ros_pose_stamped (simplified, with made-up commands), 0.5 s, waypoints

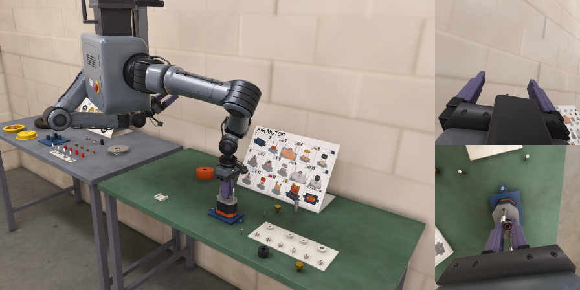R 314 -320 955, 0 0 -100, -94 -34 0, 21. L 328 233 1246, 86 0 51, 0 -100 0, 94. Base. Camera -401 -1396 1640, 49 80 -35, 85 -52 2
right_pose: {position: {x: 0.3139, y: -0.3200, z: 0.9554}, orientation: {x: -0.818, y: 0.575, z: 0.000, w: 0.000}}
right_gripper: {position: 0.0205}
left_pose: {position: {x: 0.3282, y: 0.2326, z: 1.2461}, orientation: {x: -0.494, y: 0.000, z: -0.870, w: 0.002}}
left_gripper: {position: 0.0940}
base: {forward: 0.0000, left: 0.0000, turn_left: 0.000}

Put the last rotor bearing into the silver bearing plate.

right_pose: {position: {x: 0.3144, y: -0.3197, z: 0.9470}, orientation: {x: -0.818, y: 0.575, z: 0.000, w: 0.001}}
right_gripper: {position: 0.0000}
left_pose: {position: {x: 0.3282, y: 0.2326, z: 1.2461}, orientation: {x: -0.494, y: 0.000, z: -0.869, w: 0.002}}
base: {forward: 0.0001, left: 0.0001, turn_left: 0.000}
